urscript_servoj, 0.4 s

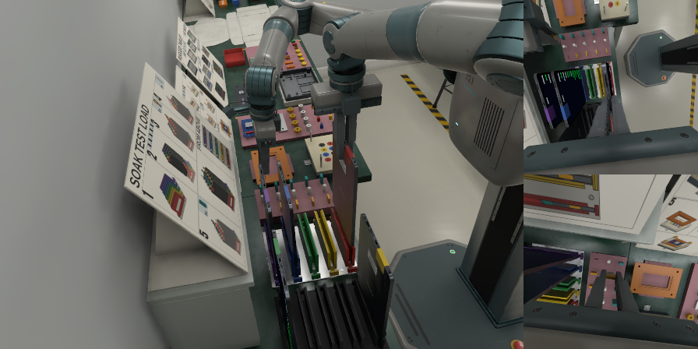R joints 103 36 -102 104 94 -82 70, 619 -171 153, 8 0 -100, -6 -100 0, 20. L joints 138 17 -115 112 -48 70 164, 463 29 315, 0 0 -100, -100 5 0, 7. Torso joints 624. Camera 720 712 893, -8 -75 -65, -97 20 -11
servoj([1.7921, 0.6236, -1.7721, 1.8085, 1.6470, -1.4306, 1.2269]) # right
rq_move(215) # right
servoj([2.4091, 0.3028, -2.0089, 1.9610, -0.8460, 1.2166, 2.8560]) # left
rq_move(240) # left
set_torso([0.624])

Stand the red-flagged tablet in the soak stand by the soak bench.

rq_move(254) # right
servoj([2.3406, 0.2763, -2.0761, 2.0383, -0.9516, 1.0900, 2.9265]) # left
rq_move(254) # left
